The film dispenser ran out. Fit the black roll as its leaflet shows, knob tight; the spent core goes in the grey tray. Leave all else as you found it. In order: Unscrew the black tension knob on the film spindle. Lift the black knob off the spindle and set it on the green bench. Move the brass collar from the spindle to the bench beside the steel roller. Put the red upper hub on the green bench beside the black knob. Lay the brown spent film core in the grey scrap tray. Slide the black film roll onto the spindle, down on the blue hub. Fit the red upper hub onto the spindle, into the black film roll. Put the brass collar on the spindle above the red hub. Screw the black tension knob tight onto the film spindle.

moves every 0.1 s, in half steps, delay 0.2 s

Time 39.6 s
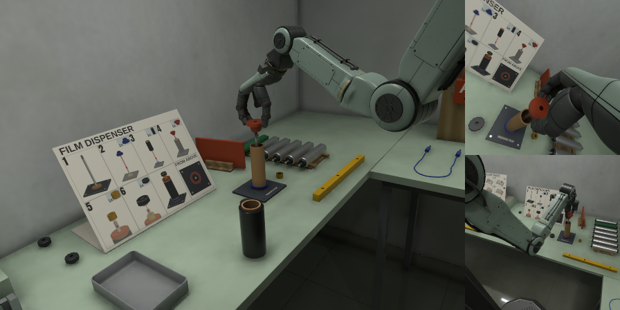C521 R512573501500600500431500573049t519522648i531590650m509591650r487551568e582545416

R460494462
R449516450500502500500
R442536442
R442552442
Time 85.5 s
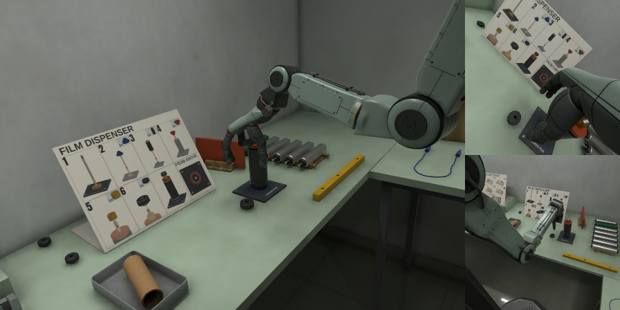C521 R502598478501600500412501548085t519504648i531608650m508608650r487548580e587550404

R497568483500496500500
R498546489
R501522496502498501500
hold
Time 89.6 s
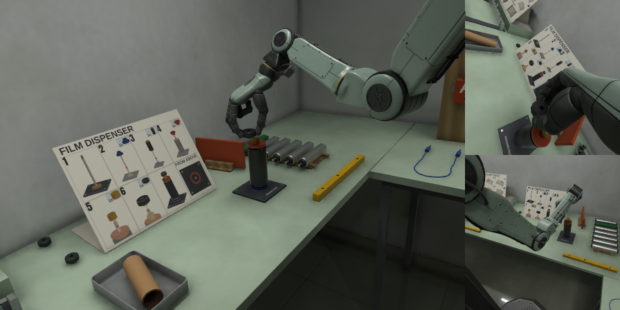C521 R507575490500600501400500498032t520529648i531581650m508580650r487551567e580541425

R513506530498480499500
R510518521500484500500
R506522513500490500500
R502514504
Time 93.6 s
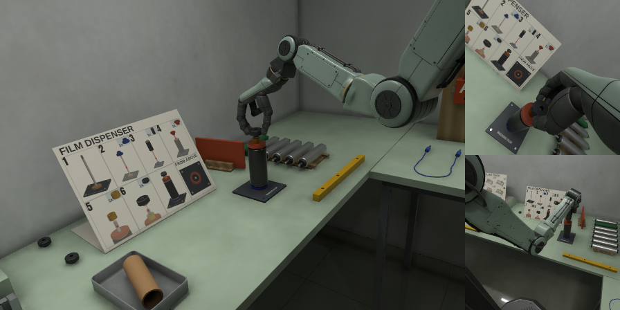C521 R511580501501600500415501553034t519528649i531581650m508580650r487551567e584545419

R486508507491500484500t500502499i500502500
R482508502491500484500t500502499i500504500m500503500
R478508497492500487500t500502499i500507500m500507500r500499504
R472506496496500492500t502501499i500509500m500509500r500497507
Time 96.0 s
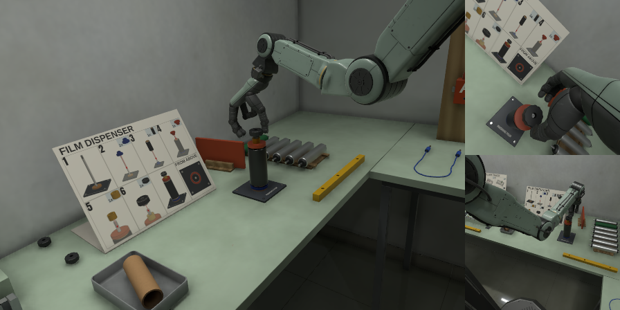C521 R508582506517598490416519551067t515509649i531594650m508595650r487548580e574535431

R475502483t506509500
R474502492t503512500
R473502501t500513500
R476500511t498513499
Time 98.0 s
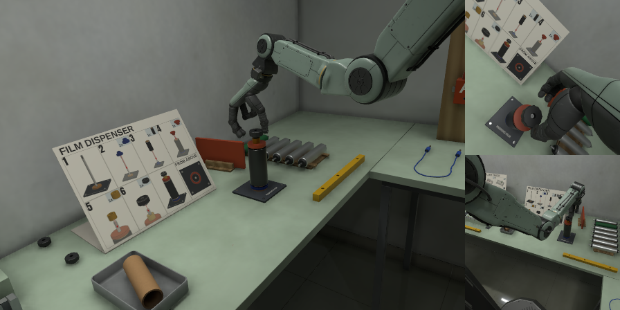C521 R508582507517598490416519551066t514510649i531594650m508595650r487548580e573534431

R478502483t506509500
R475502491t504511500
R472502498t502513500
R474502507t499514500
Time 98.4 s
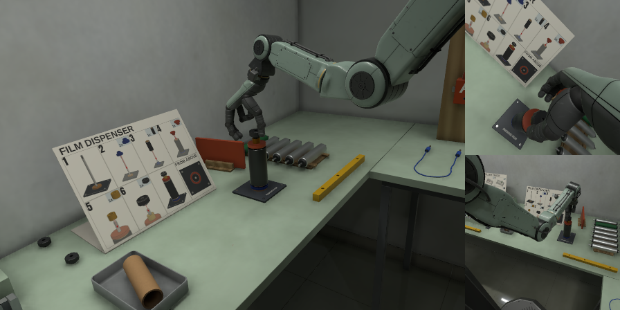C521 R504583502517598490417520551068t523507648i531594650m508595650r487548580e573536428

R478500514t496514500
R487500523t494512500
R496502528t492509499
R505504529t490504499
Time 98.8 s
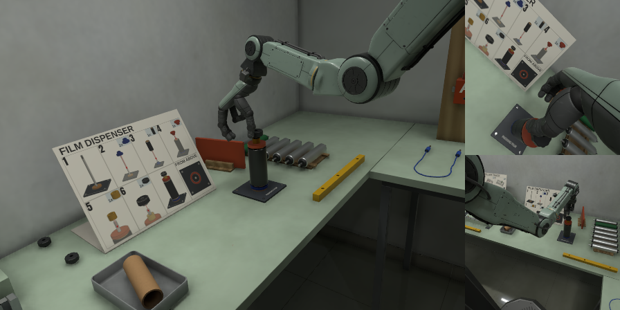C521 R499583503517598489417520552057t527519649i531594650m508595650r487548580e569533430

R513504528t488499499
R519504525t489494500
R525504517t491490501
R529504507t494487501
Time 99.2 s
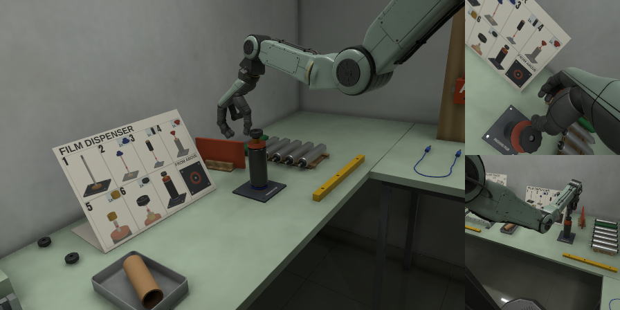C521 R499583508517598489417520552046t523529647i531594650m508595650r487548580e568530434

R531504501t498486501
R529506493t501485501
R524504482t504487501
R518504476t506490501
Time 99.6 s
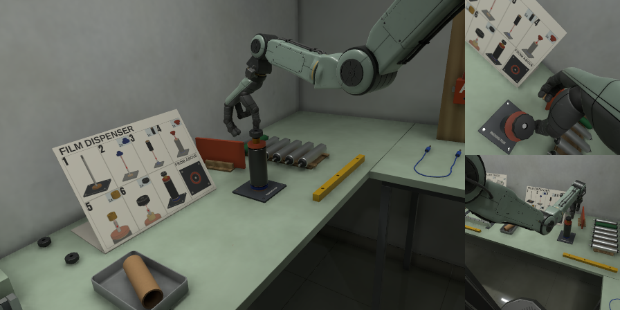C521 R504583512517598490417520552052t512523648i531594650m508595650r487548580e570530435

R510504473t508494501
R503502473t509498501
R497502476t508501501
R495502482t508504500
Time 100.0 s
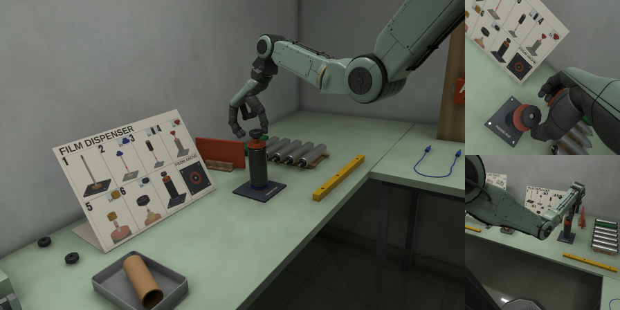C521 R508583507517598490416519551066t514510649i531594650m508595650r487548580e573534432

R493502488t507507500
Rt506509500
Rt504510500
Rt503512500
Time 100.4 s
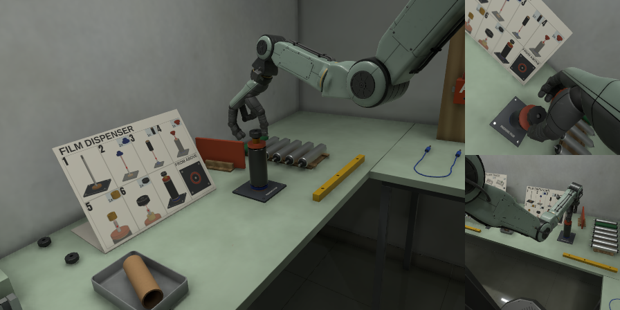C521 R507583504517598490416520551068t520508649i531594650m508595650r487548580e574536429

Rt502513500
Rt502515499
Rt501516499
Rt501517499
Rt501517499
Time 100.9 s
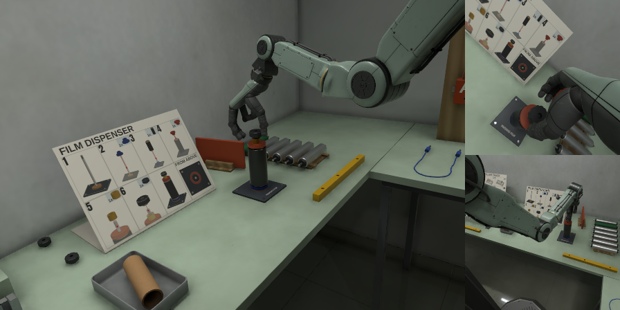C521 R508583504517598489417520551065t521510649i531594650m508595650r487548580e574536429

R489500498t501518499
R484500492t501519498
R477502492t501520498
R471502493t501521498
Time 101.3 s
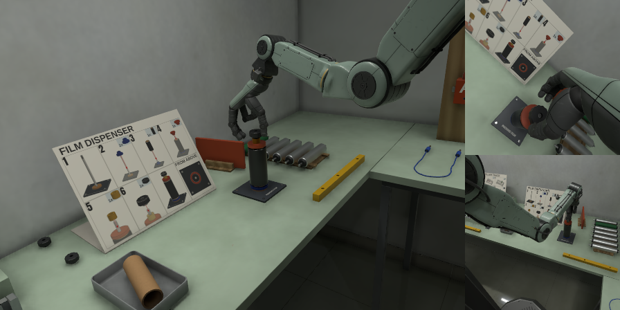C521 R508583503517598489417520551064t520511649i531594650m508595650r487548580e574536429

R468500501t500522498
R469500511t497521498
R478502519t493514498
R487502520t492506499
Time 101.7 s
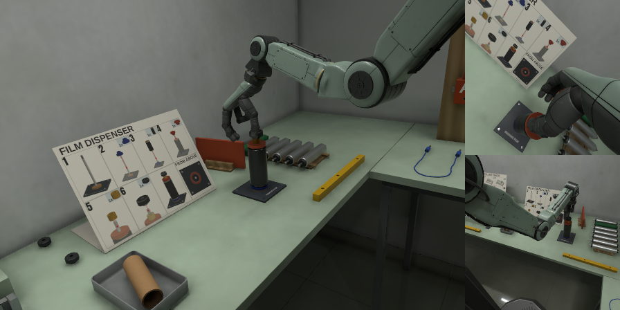C521 R502583501517598490417520552052t526524648i531594650m508595650r487548580e572536428

R496502524t493498500
R501502524t494494501
R504502522t494490501
R512502522t495488501
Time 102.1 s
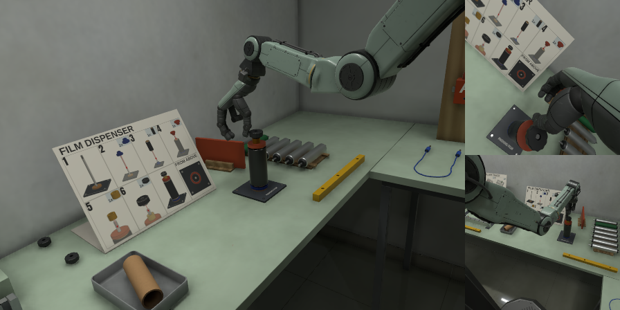C521 R499583505517598489417520552042t521534647i531594650m508595650r487548580e568532432

R520504520t496486501
R526504515t496485501
R530504505t497483501
R531504497t498481501
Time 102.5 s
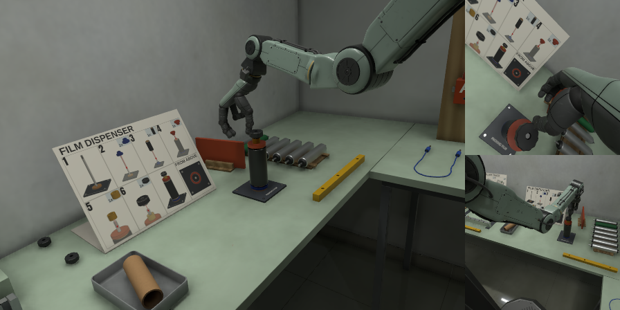C521 R500583511517598490417520552047t518529647i531594650m508595650r487548580e568529435

R531506489t499479501
R528508480t502477501
R520506473t505482500
R517506468t507481501
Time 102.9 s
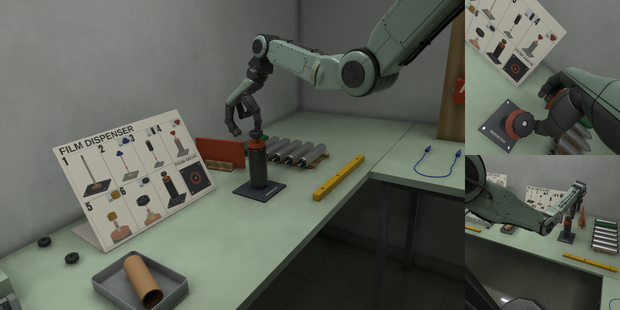C521 R505583511517598490417519552053t513522648i531594650m508595650r487548580e571531435

R506504466t510488500
R495502471t507497500
R487504477t503506501
R485502483500500500500t499512501
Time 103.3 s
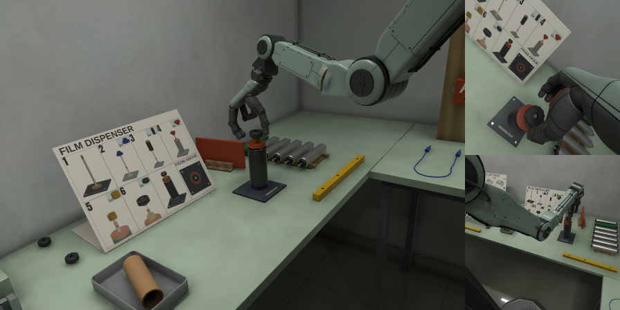C521 R507583505517598490417519551072t520504648i531594650m508595650r487548580e574535430

R503496481506500509500t498512501
R522492478511500519500t498513500
R535490490512500522500t500511500
R538490504513500520500t500504500
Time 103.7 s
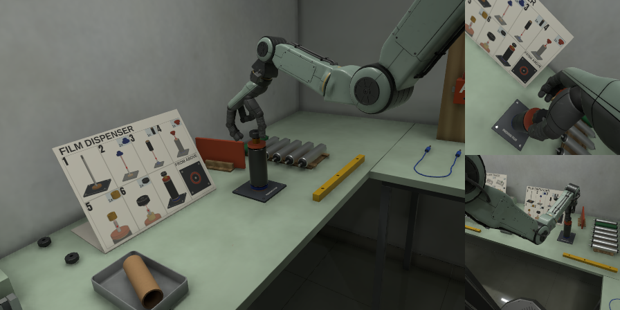C521 R506583501512599493416514552063t520513649i531594650m508595650r487548580e575538426

R524496507507500512500t500500499
Rt500498500
R499502502500500500500
Rt500499500
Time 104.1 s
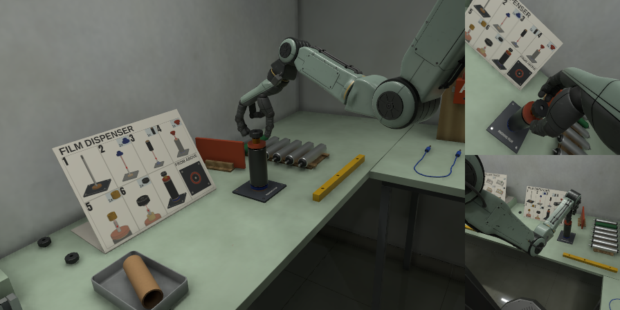C521 R512581501500600500415500552057t519519649i531594650m508595650r487548580e584545418

Rt500502500i500498500m500498500
Rt500506500i500494500m500494500
Rt500509500i500491500m500491500
Rt500510500i500490500m500490500
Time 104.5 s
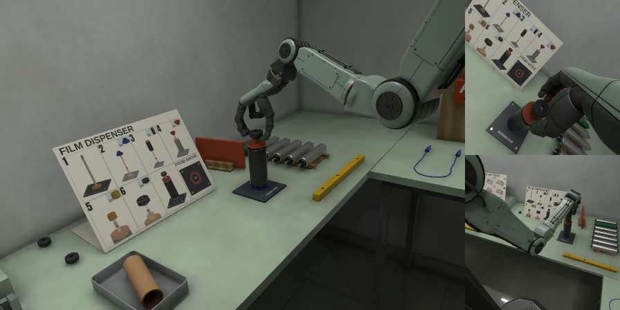C521 R512582501500600500415500552057t519518649i531594650m508595650r487548580e584545418

Rt500511500i500490500m500489500
Rt500510500i500489500m500489500
Rt500504499i499497499m500497499
Rt502516495i498492497m499493496r500500497
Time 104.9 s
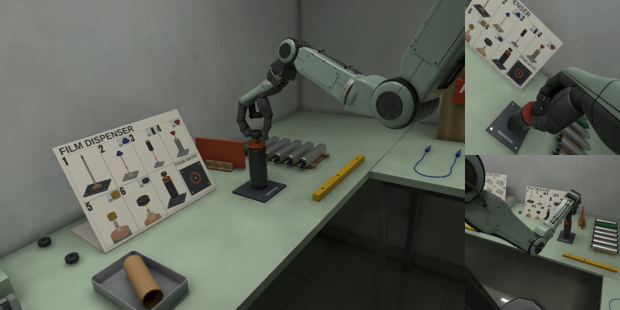C521 R512581501500600500415500552036t519528649i531583651m508583651r487548580e584545418

Rt503528491i498487496m499487494r500500496
Rt503531490i498484496m499485494
R500498500500502500500t503531490i498483495m499484494r500500497
R500498500500516500500r500500497
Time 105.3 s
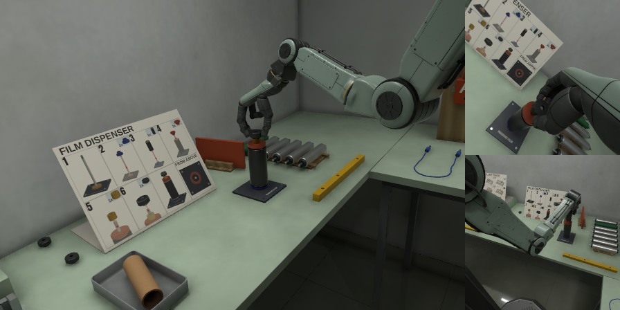C521 R512582501500600500415500552034t519529648i531582650m508582650r487548577e584545418

R500498500500530500500t504531490m500484494r500500497
R500498500500544500500r500501497
R502498501500556500500t507531490r500501497
R502498501500560500500
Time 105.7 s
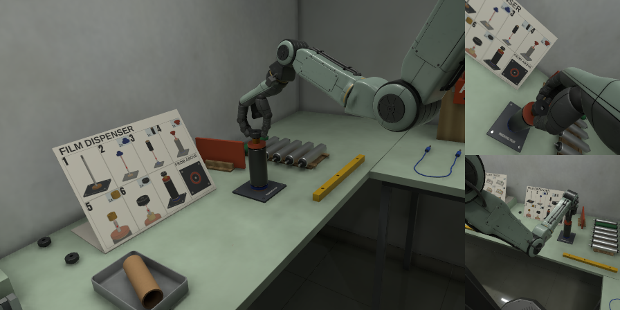C521 R512582501500600500424500565033t516530648i532581650m508582650r487549573e584546416

R502498501501560498500t510531490i497485496m498482493r500501497
R502498501501560498500
R503498502500558500500
R503498502500550500500t514531491r500502499
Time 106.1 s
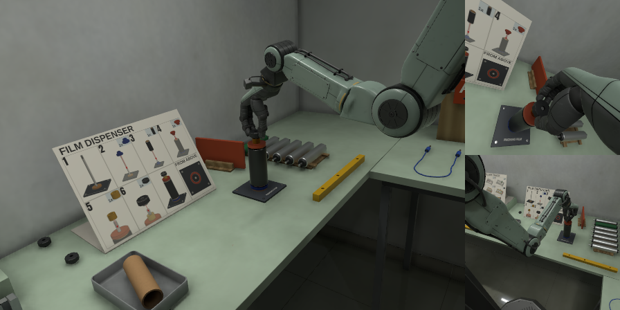C521 R511582501500600500460500591032t513530648i532580650m508583650r487550569e582547412

R504498501501540498500
R504498501501524498500t517531490
hold
hold
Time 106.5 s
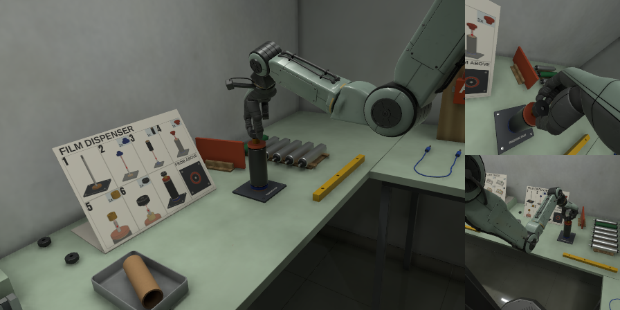C521 R511582501500600500489500599031t512531648i532579650m508582650r487552568e578546411

R504498501498512499500t518531490i496486496
R504498501498520499500
R504498501500524500500t519531490i496485495
R504498501500522500500
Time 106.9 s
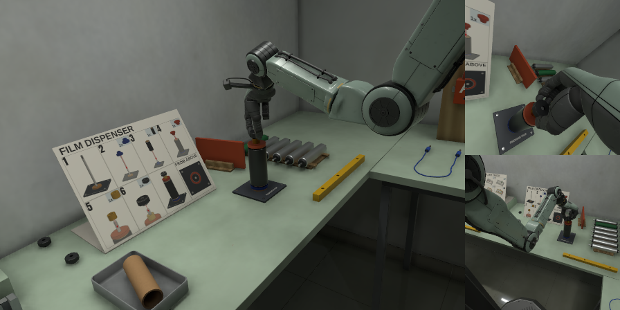C521 R511582501500600500496500600031t513531648i533579650m508583650r487552568e576545411

R506498502498516499500
Rt519532489
hold
R506498499500504500500
